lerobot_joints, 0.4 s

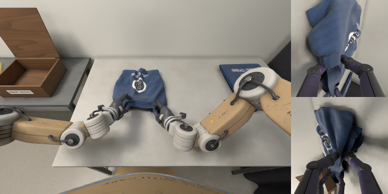R joints 77 8 -147 112 61 -75 -95, 416 -45 61, 80 33 -50, -53 0 -85, 0, tips 0 -7 147, 0 9 148. L joints 55 31 -109 112 37 -58 -112, 453 81 63, 80 -34 -50, 53 0 85, 0, tips 0 7 147, 0 -10 148. Torso joints 503. Base. Head 0 53. Camera 95 0 564, 60 0 -80, 0 -100 0
{"right_j1.pos": 76.7, "right_j2.pos": 7.9, "right_j3.pos": -147.2, "right_j4.pos": 112.4, "right_j5.pos": 61.5, "right_j6.pos": -74.8, "right_j7.pos": -95.4, "right_grip.pos": 0, "right_thumb_x.pos": 0.0, "right_thumb_y.pos": -7.2, "right_thumb_z.pos": 147.2, "right_index_x.pos": 0.0, "right_index_y.pos": 8.7, "right_index_z.pos": 147.8, "left_j1.pos": 54.6, "left_j2.pos": 31.3, "left_j3.pos": -108.6, "left_j4.pos": 112.2, "left_j5.pos": 37.2, "left_j6.pos": -57.6, "left_j7.pos": -112.3, "left_grip.pos": 0, "left_thumb_x.pos": 0.0, "left_thumb_y.pos": 7.5, "left_thumb_z.pos": 146.7, "left_index_x.pos": 0.0, "left_index_y.pos": -9.6, "left_index_z.pos": 147.8, "t1.pos": 503.3, "forward.pos": 0.0, "left.pos": 0.0, "turn_left.pos": 0.0, "pan.pos": -0.1, "tilt.pos": 52.8}

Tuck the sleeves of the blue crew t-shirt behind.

{"right_j1.pos": 76.7, "right_j2.pos": 7.9, "right_j3.pos": -147.2, "right_j4.pos": 112.4, "right_j5.pos": 61.5, "right_j6.pos": -74.8, "right_j7.pos": -95.4, "right_grip.pos": 0, "right_thumb_x.pos": 0.0, "right_thumb_y.pos": 26.6, "right_thumb_z.pos": 124.6, "right_index_x.pos": 0.0, "right_index_y.pos": -37.2, "right_index_z.pos": 112.0, "left_j1.pos": 53.0, "left_j2.pos": 31.5, "left_j3.pos": -112.6, "left_j4.pos": 115.7, "left_j5.pos": 48.8, "left_j6.pos": -58.2, "left_j7.pos": -121.5, "left_grip.pos": 2, "left_thumb_x.pos": 0.0, "left_thumb_y.pos": 18.5, "left_thumb_z.pos": 144.6, "left_index_x.pos": 0.0, "left_index_y.pos": -15.6, "left_index_z.pos": 144.9, "t1.pos": 503.3, "forward.pos": 0.0, "left.pos": 0.0, "turn_left.pos": 0.0, "pan.pos": -0.2, "tilt.pos": 52.8}
